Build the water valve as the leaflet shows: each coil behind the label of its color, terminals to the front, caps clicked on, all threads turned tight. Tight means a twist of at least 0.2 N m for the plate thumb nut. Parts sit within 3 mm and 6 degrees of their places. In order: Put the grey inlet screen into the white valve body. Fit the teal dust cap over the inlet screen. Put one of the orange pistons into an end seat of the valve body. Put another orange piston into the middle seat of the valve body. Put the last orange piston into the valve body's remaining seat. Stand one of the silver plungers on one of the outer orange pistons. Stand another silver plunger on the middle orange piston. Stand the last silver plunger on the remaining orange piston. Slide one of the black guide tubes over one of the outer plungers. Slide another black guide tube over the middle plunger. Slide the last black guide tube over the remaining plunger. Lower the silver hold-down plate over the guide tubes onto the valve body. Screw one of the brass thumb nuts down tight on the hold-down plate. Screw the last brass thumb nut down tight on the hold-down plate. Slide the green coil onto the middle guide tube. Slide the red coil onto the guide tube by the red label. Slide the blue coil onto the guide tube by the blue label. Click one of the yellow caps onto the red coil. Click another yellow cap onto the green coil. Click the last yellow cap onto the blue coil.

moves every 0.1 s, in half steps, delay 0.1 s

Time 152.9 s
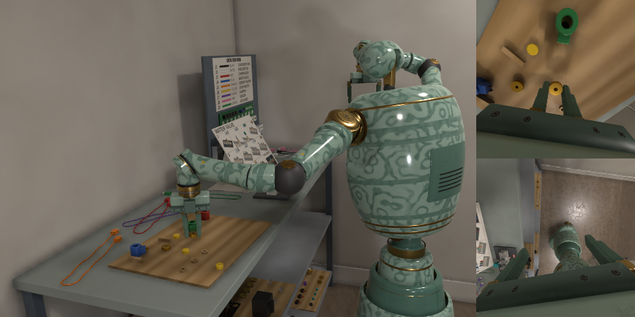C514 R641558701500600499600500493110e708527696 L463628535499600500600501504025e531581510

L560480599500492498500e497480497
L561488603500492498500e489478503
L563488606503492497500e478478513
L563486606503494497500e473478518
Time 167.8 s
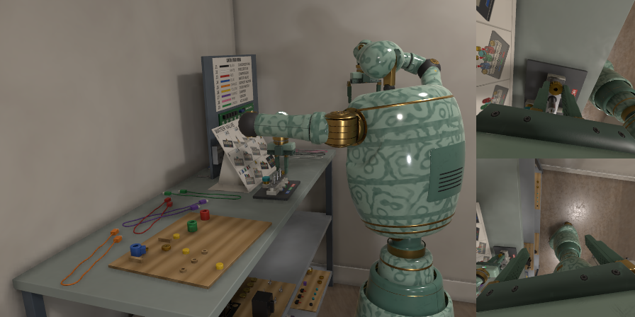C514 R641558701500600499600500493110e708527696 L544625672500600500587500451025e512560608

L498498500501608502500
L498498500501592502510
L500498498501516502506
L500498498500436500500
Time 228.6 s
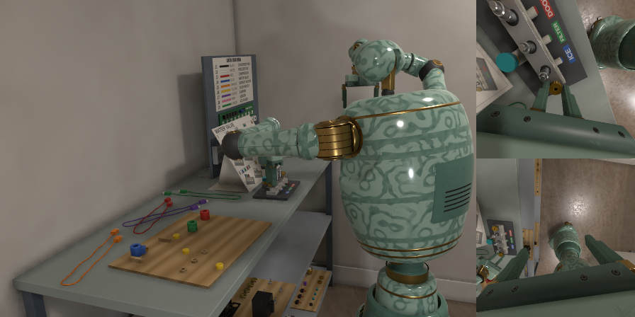C514 R625558661500600499600500493110e692527657 L529625634501600499535499406025e497569569

L500500498502436500500
L500500498500398500500
L500498500500390500500
L500498500500390498500
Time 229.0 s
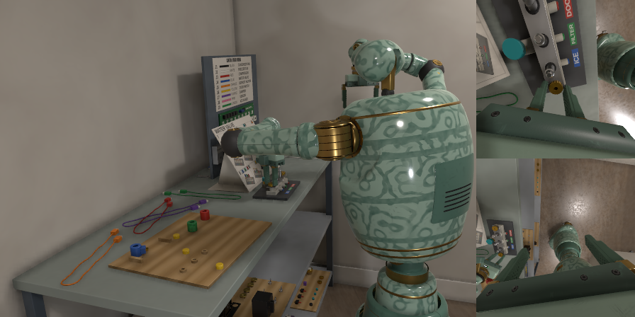C514 R625558661500600499600500493110e692527657 L529625634500600500572500431031e497567569

L502498500500392498500
L500498498499392498500
L500498498499392498500
L500500500500392500500
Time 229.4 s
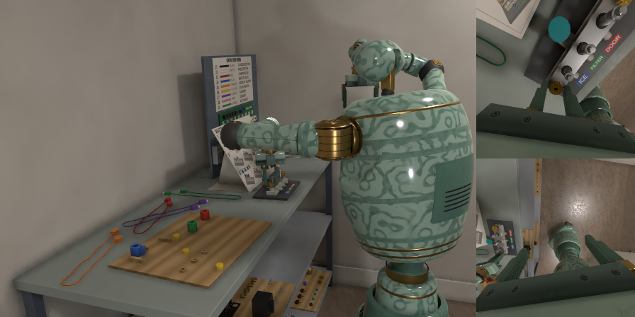C514 R625558661500600499600500493110e692527657 L529625634500600500600500507031e497561570

L502500500500400500500
L502498499500438498500
L500498498500478498500
hold
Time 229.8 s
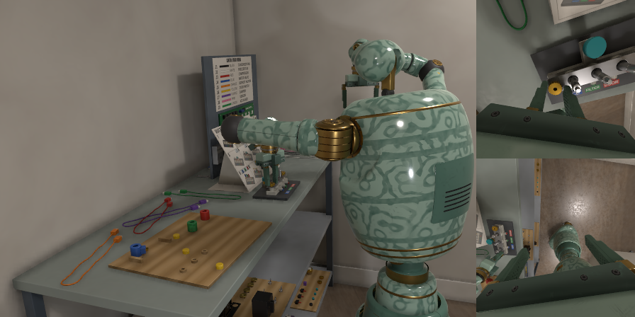C514 R625558661500600499600500493110e692527657 L529625634500600500579500561031e498557570

hold
L500498500500546502469
L500498500500592502500
L500500500502608500500
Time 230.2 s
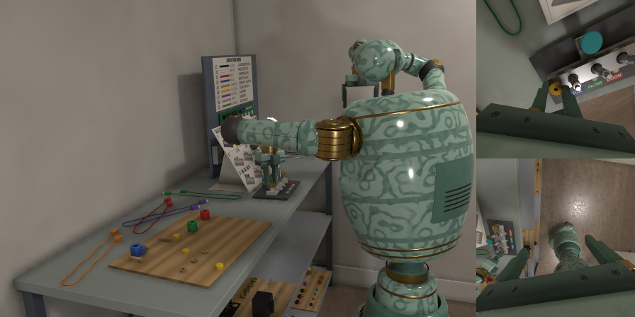C514 R625558661500600499600500493110e692527657 L529625634500600500591501541025e497557570

L500500500502608500500
L500500500500608502500
L498498500500610502500
L498498500501610502500
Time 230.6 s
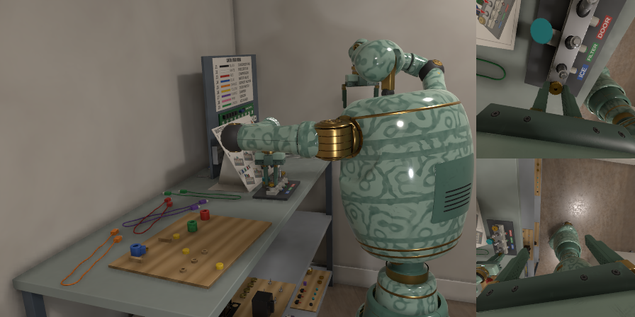C514 R625558661500600499600500493110e692527657 L529625634500600499592500461025e497563570

L498498500502608500500
L498498500502608500500
L498498500501592502510e501530496
L498498500501516502506
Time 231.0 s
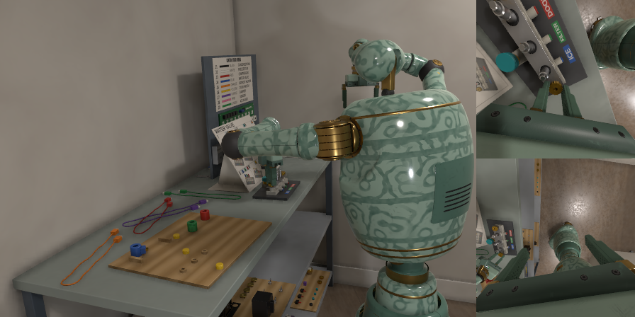C514 R625558661500600499600500493110e692527657 L529625634501600499535499406025e497569569

L500500500502436500500
L502498500500398500500
L500498498500392500500
L500498498500392498500
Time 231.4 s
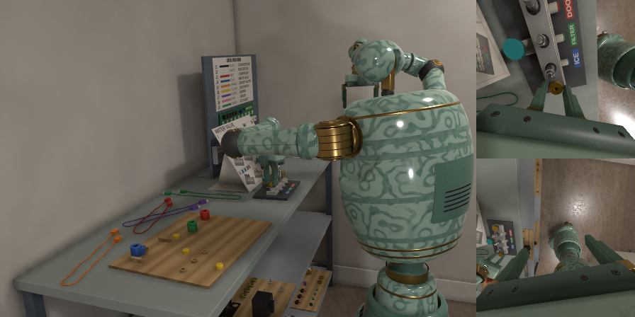C514 R625558661500600499600500493110e692527657 L529625634500600500573500431031e497568569

L500500498500392498500
L500498500500392498500
L502498500499392498500
L502498500499392498500
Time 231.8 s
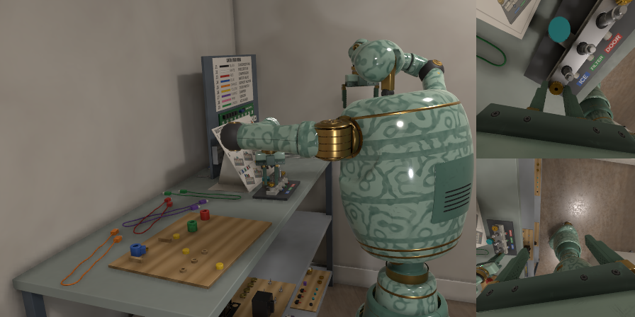C514 R625558661500600499600500493110e692527657 L529625634500600500600500506031e497562569

L500498498500406500470
L500498498500482500500
L500500498500566500500
L500500498500602500500
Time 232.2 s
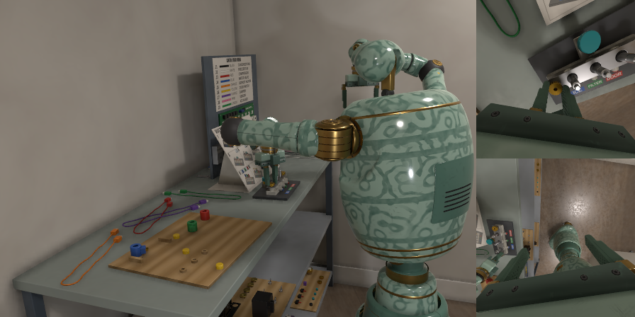C514 R625558661500600499600500493110e692527657 L529625634500600500591500541025e497558570

L500500498501608502500
L500500498501610502500
L499500498500610502500
L499500498500608502500
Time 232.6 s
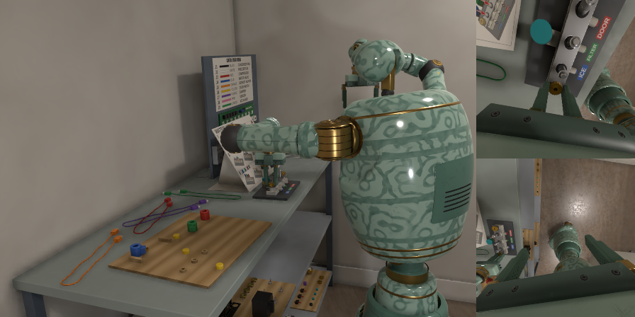C514 R625558661500600499600500493110e692527657 L529625634500600500592500460025e497564569

L499500498501608502500
L499500498501608502500
L498500500501592502510
L498498500500516502506
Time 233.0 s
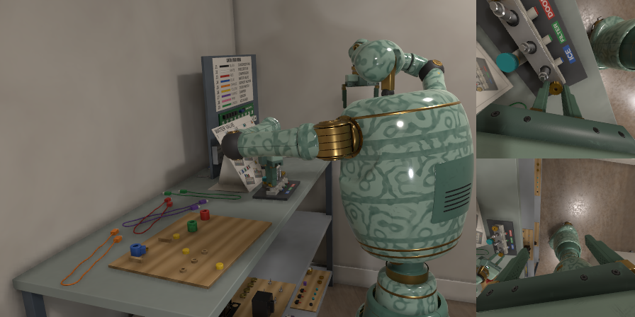C514 R625558661500600499600500493110e692527657 L529625634501600500535500406025e497569569

L498500500500436500500
L500500500500400500500
L500498498500392500500
L502498499500390500500
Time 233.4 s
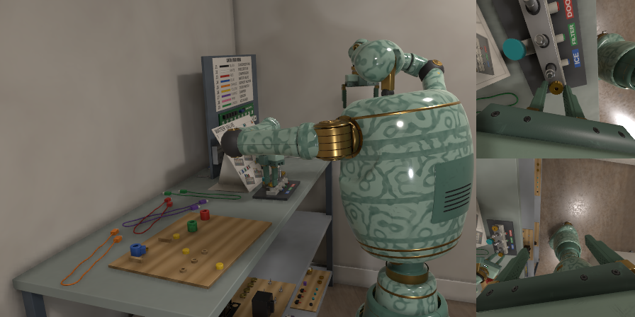C514 R625558661500600499600500493110e692527657 L529625634500600500572500431031e497567569

L500498498500392498500
L500498500500392498500
L500498500499392498500
L502498500499392498500
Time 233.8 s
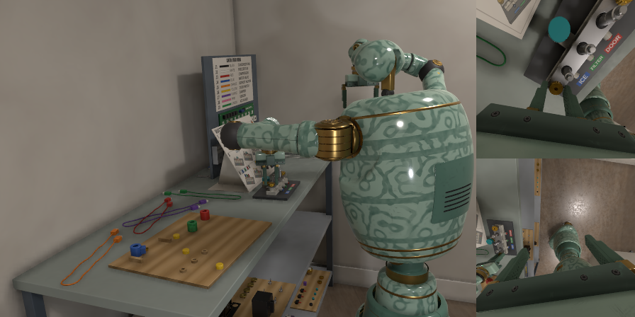C514 R625558661500600499600500493110e692527657 L529625634500600500600500507031e497561570

L502498499500406498469
L500498498500484500500
L500498498500566500500
L500498498500602500500
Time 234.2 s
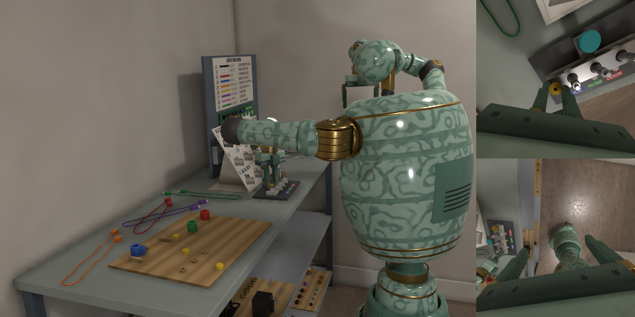C514 R625558661500600499600500493110e692527657 L529625634500600500592500540025e497557570

L500498498501608502500
L500498498501608502500
L499498498501608502500
L499498498500608502500e500532498
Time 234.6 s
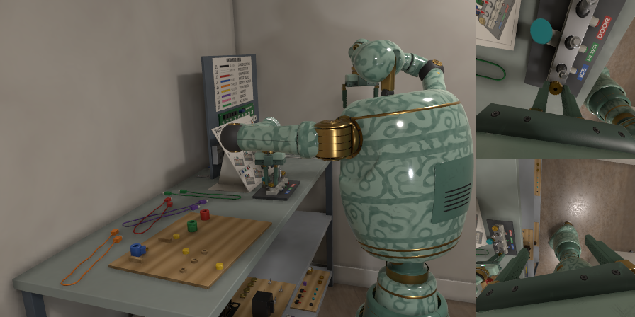C514 R625558661500600499600500493110e692527657 L529625634500600500592500461025e497563569

L499498498501608502500
L498498500501610502500
L498498500501594502510
L498498500501518502506
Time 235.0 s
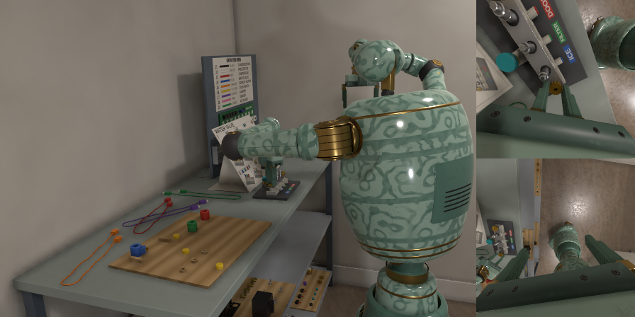C514 R625558661500600499600500493110e692527657 L529625634500600500535500406027e497570569

L500500498500436500500
L500500500500398500500
L500500500500390498500
L502498499500392498500
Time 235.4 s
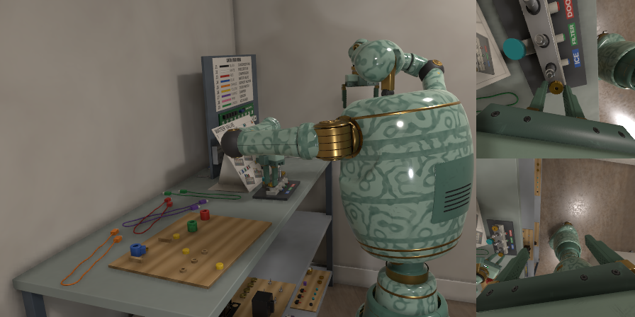C514 R625558661500600499600500493110e692527657 L529625634499600500573500431031e497568569

L500498498499392498500
L500498500499392498500
L502498500500392498500
L502498499500392500500
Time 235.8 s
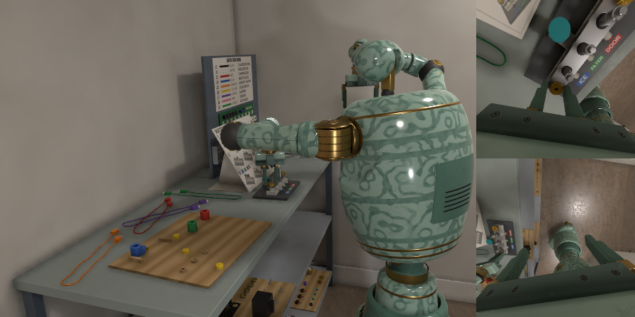C514 R625558661500600499600500493110e692527657 L529625634500600500600500507031e497562570

L500498498498400500500
L500498500500438498500
L500500500500478498500
L500500498
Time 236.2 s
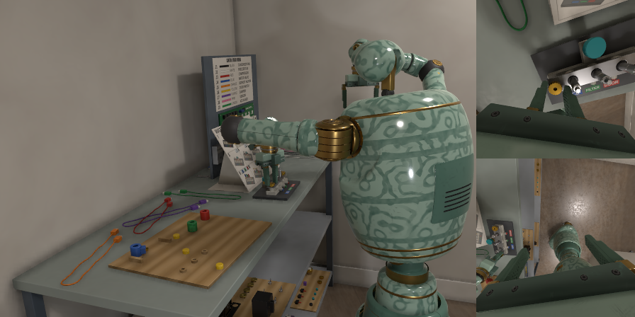C514 R625558661500600499600500493110e692527657 L529625634500600500579500561031e498557570

hold
L500498498500508500469
L500498498500546502500
L500500498501588502500
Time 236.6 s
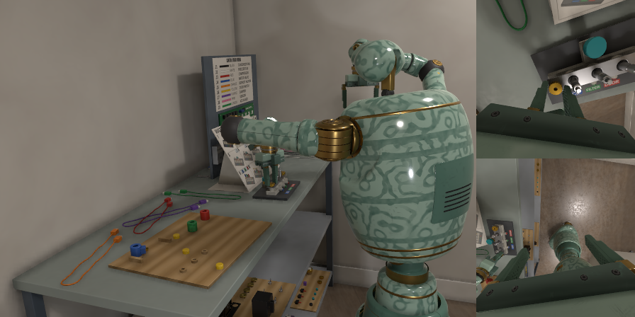C514 R625558661500600499600500493110e692527657 L529625634500600500583500556025e497557570

L500500500502606500500
L500500498500602500500
L500500498500578502500
L500500500500552502500
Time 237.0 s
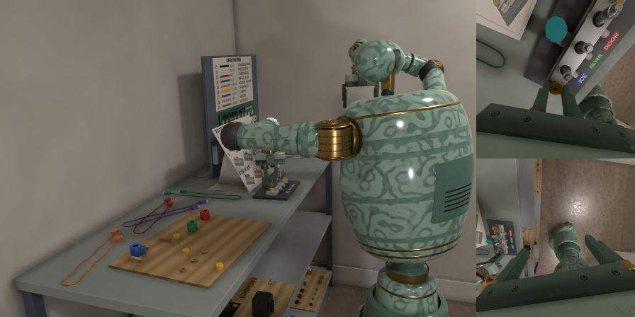C514 R625558661500600499600500493110e692527657 L529625634500600500599500486025e497562570

L498500500500540500500
L500500498500498500500
hold
hold
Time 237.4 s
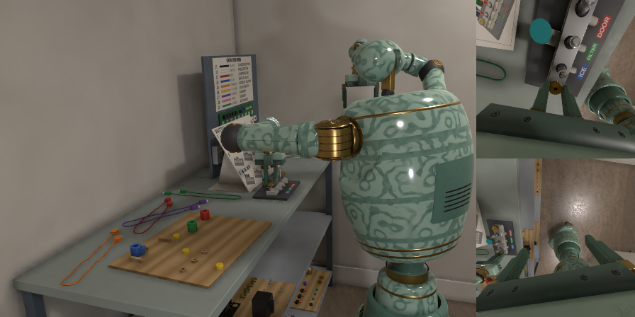C514 R625558661500600499600500493110e692527657 L529625634500600500596500472025e497564570

hold
hold
L500500500500536500500
L500500500500574500500
L500498498500590500500
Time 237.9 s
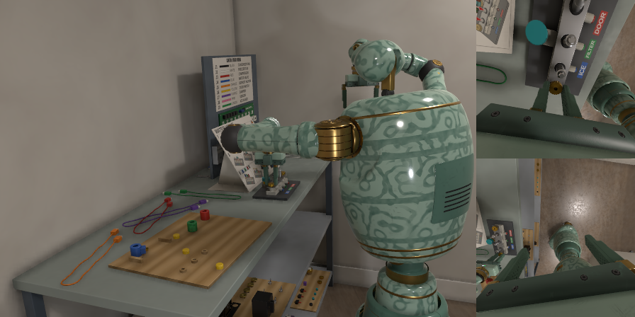C514 R625558661500600499600500493110e692527657 L529625634500600499590500456025e497564570

L500498498501586502500
L500498500501554502500
hold
L500498500500504500500
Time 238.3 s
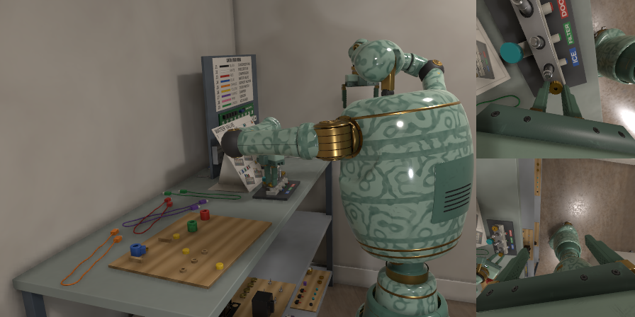C514 R625558661500600499600500493110e692527657 L529625634500600500559500419025e497568569

hold
L500498500500502500510
L500498500500502500506
hold
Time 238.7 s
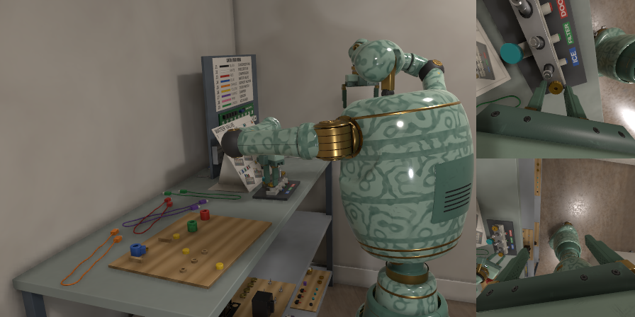C514 R625558661500600499600500493110e692527657 L529625634500600500558500419033e497568569

hold
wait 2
L500480498
L499458496
L487438485500496500500
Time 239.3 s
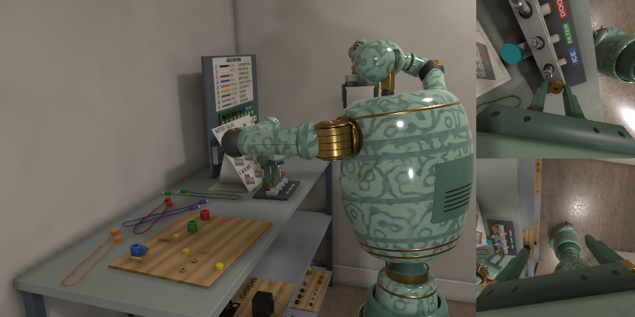C514 R625558661500600499600500493110e692527657 L529624634500600499558500418031e497567570

L473432469500494500516
L453454447500490500500
L435484429500488500500
L427502421500488500500
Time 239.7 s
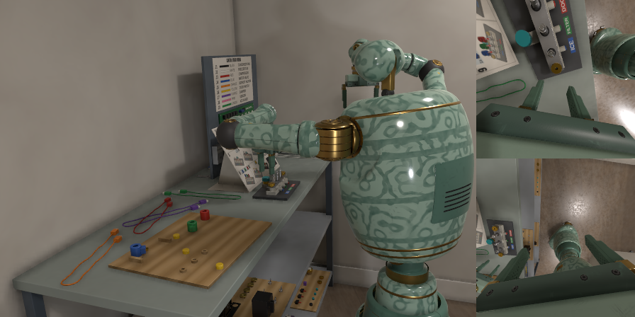C514 R625558661500600499600500493110e692527657 L523611628500600500562500421047e493559562

L427508421498486500500
L429510421498486500500
L429510421500488500500
L427510419500488500500
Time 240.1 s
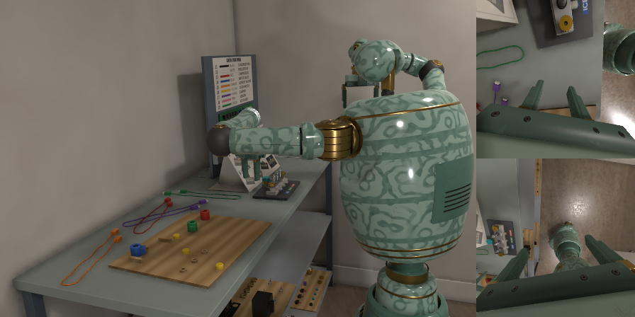C514 R625558661500600499600500493110e692527657 L508613611500600500569500428047e487560541

L429510421498486500500
L429510421498486501500
L428510423500486502500
L428510423500488500500
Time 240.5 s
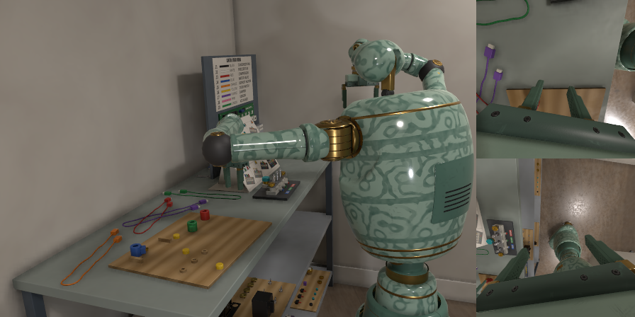C514 R625558661500600499600500493110e692527657 L492615594500600500576500435047e486562521

L429510421500488500500
L429510421500486502500
L430510421498486501500
L430508423498488500500
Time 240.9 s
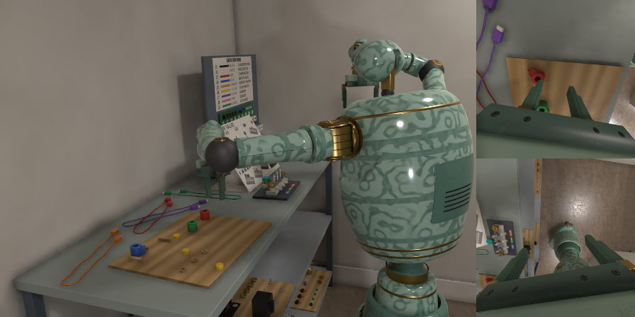C514 R625558661500600499600500493110e692527657 L476617577500600501582500443047e489562505

L432508426500488500500
L445516439500490502500
L463522458500492502500
L482524479
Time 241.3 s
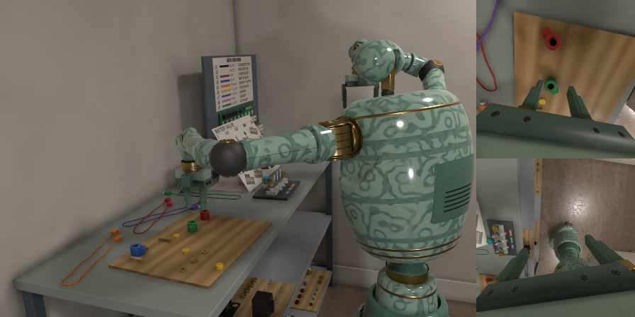C514 R625558661500600499600500493110e692527657 L462620561500600500587500450047e493562496

L495520495
L500512500
hold
hold
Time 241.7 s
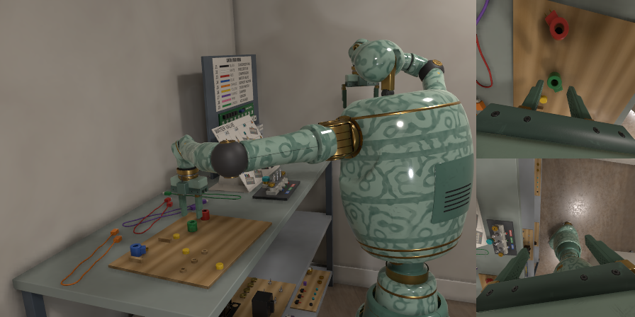C514 R625558661500600499600500493110e692527657 L459624559500600500587500452047e493562495

hold
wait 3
L498516501
L495530503
L497526503
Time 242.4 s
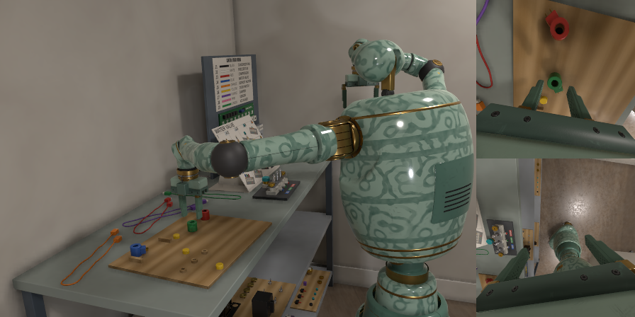C514 R625558661500600499600500493110e692527657 L459626559500600500587500451047e493563496

L500516502
hold
hold
hold
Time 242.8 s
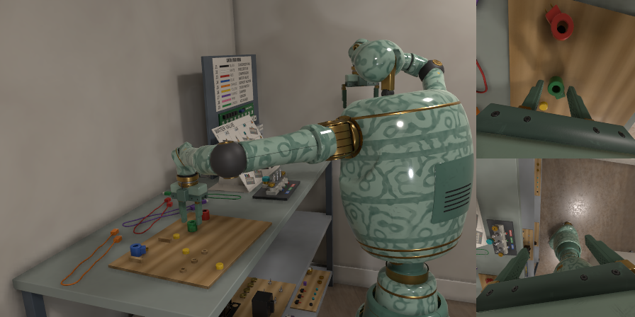C514 R625558661500600499600500493110e692527657 L458630559500600500587500451047e493563497

L500500498500500500460
L500500498500500500460
L500500500500500500465
L500500500
